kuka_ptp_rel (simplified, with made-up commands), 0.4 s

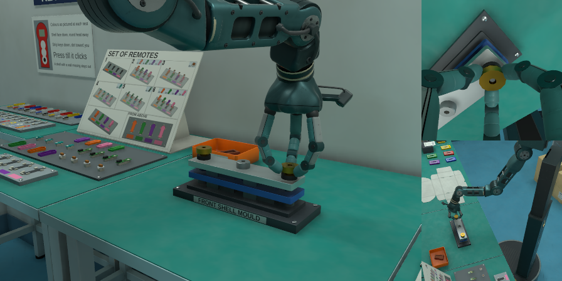R joints -31 21 71 20 -64 143, 453 250 95, -6 -10 -99, -45 -89 12, 23, tips 0 -21 151, 18 11 151, -16 9 150. Torso joints 834. Base. Camera 250 -390 313, 10 96 -25, 99 -11 0

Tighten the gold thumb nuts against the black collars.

PTP_REL {A1 -1.53, A2 -1.17, A3 2.21, A4 -9.83, A5 2.73, A6 19.15}
GRIP(20.5)
SET_thumb({thumb_x 0.0, thumb_y 2.7, thumb_z -2.4})
SET_index({index_x -4.2, index_y -2.6, index_z -7.0})
SET_middle({middle_x 1.2, middle_y -0.7, middle_z -1.9})
SET_base({forward -0.2, left 0.0, turn_left 0.04})
